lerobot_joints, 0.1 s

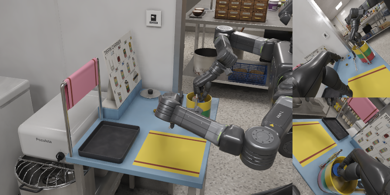R joints 97 29 -93 131 -125 82 -95, 371 -13 972, 1 1 -100, 94 35 1, 0, tips 13 41 124, 18 49 125, 6 45 64, -10 41 57, -21 41 52. L joints 68 71 -61 94 143 -64 -71, 447 249 1029, 9 -49 -86, -15 85 -50, 96, tips 15 12 123, 21 -106 124, 4 -106 125, -13 -107 122, -28 -104 102. Torso joints 282. Base. Camera 234 1314 1642, 26 -85 -45, -96 -29 0
{"right_j1.pos": 97.0, "right_j2.pos": 29.3, "right_j3.pos": -92.9, "right_j4.pos": 131.1, "right_j5.pos": -125.1, "right_j6.pos": 82.2, "right_j7.pos": -94.8, "right_grip.pos": 0, "right_thumb_x.pos": 13.3, "right_thumb_y.pos": 41.3, "right_thumb_z.pos": 124.0, "right_index_x.pos": 17.6, "right_index_y.pos": 49.2, "right_index_z.pos": 125.0, "right_middle_x.pos": 6.5, "right_middle_y.pos": 44.7, "right_middle_z.pos": 63.6, "right_ring_x.pos": -10.1, "right_ring_y.pos": 41.1, "right_ring_z.pos": 57.1, "right_little_x.pos": -21.4, "right_little_y.pos": 40.6, "right_little_z.pos": 52.0, "left_j1.pos": 68.1, "left_j2.pos": 70.6, "left_j3.pos": -61.0, "left_j4.pos": 94.4, "left_j5.pos": 143.3, "left_j6.pos": -64.0, "left_j7.pos": -70.7, "left_grip.pos": 100, "left_thumb_x.pos": 15.0, "left_thumb_y.pos": 12.0, "left_thumb_z.pos": 123.1, "left_index_x.pos": 21.1, "left_index_y.pos": -105.7, "left_index_z.pos": 124.2, "left_middle_x.pos": 4.0, "left_middle_y.pos": -106.2, "left_middle_z.pos": 125.3, "left_ring_x.pos": -12.6, "left_ring_y.pos": -106.9, "left_ring_z.pos": 121.5, "left_little_x.pos": -28.2, "left_little_y.pos": -104.4, "left_little_z.pos": 102.2, "t1.pos": 281.6, "forward.pos": 0.0, "left.pos": 0.0, "turn_left.pos": 0.0}

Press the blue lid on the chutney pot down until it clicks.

{"right_j1.pos": 96.3, "right_j2.pos": 29.3, "right_j3.pos": -93.8, "right_j4.pos": 130.9, "right_j5.pos": -126.2, "right_j6.pos": 81.9, "right_j7.pos": -94.7, "right_grip.pos": 0, "right_thumb_x.pos": 17.3, "right_thumb_y.pos": 63.2, "right_thumb_z.pos": 115.1, "right_index_x.pos": 20.7, "right_index_y.pos": 29.3, "right_index_z.pos": 115.1, "right_middle_x.pos": 6.5, "right_middle_y.pos": 44.8, "right_middle_z.pos": 63.6, "right_ring_x.pos": -10.3, "right_ring_y.pos": 42.6, "right_ring_z.pos": 56.5, "right_little_x.pos": -21.3, "right_little_y.pos": 41.5, "right_little_z.pos": 51.2, "left_j1.pos": 68.2, "left_j2.pos": 70.5, "left_j3.pos": -61.0, "left_j4.pos": 94.3, "left_j5.pos": 143.2, "left_j6.pos": -64.1, "left_j7.pos": -70.6, "left_grip.pos": 100, "left_thumb_x.pos": 15.0, "left_thumb_y.pos": 12.0, "left_thumb_z.pos": 123.1, "left_index_x.pos": 21.1, "left_index_y.pos": -105.7, "left_index_z.pos": 124.2, "left_middle_x.pos": 4.0, "left_middle_y.pos": -106.2, "left_middle_z.pos": 125.3, "left_ring_x.pos": -12.6, "left_ring_y.pos": -106.9, "left_ring_z.pos": 121.5, "left_little_x.pos": -28.2, "left_little_y.pos": -104.4, "left_little_z.pos": 102.2, "t1.pos": 281.2, "forward.pos": 0.0, "left.pos": 0.0, "turn_left.pos": 0.0}
